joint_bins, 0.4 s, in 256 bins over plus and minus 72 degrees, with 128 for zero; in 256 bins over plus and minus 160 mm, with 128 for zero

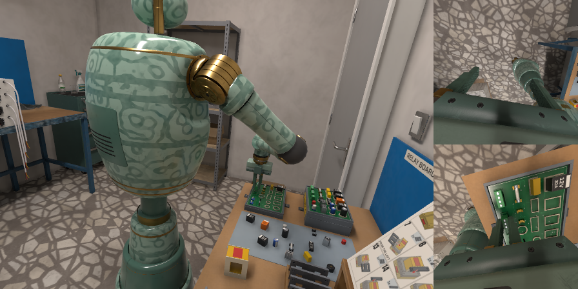R joints 45 36 -70 89 81 -95 58, 422 -203 49, 0 -1 -100, 35 -94 1, 12. L joints 106 80 -82 107 155 -141 84, 365 436 439, 0 -1 -100, 0 -100 1, 110. Torso joints 464. Base. Camera -448 -634 554, 74 59 -32, 64 -77 7

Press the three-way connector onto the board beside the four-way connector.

128 128 128 127 128 129 127 0 128 128 128 128 128 128 128 255 128 128 128 128
